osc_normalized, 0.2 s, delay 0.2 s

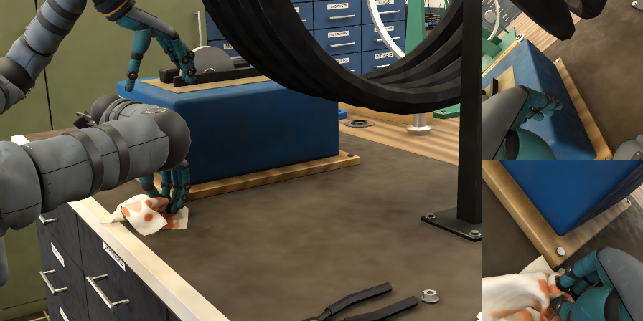R 427 224 15, 1 1 -100, 93 37 2, 0, tips 17 49 121, 24 58 126, 5 53 124, -12 49 122, -28 51 110. L 456 254 237, 0 0 -100, -100 0 0, 96, tips 15 12 123, 21 -106 124, 4 -106 125, -13 -107 122, -28 -104 102. Camera 15 -897 420, 44 86 -27, 88 -47 -5

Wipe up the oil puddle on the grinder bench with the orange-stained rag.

[0.180, -0.076, 0.000, -0.010, -0.006, 0.002, 1.00, 0.000, 0.000, 0.000, 0.000, 0.000, 0.000, 0.000, 0.000, 0.000, 0.000, 0.000, 0.000, 0.000, 0.000, 0.000, 0.000, 0.000, 0.000, 0.000, 0.000, 0.000, -1.00, 0.000, 0.000, 0.000, 0.000, 0.000, 0.000, 0.000, 0.000, 0.000, 0.000, 0.000, 0.000, 0.000, 0.000, 0.000]
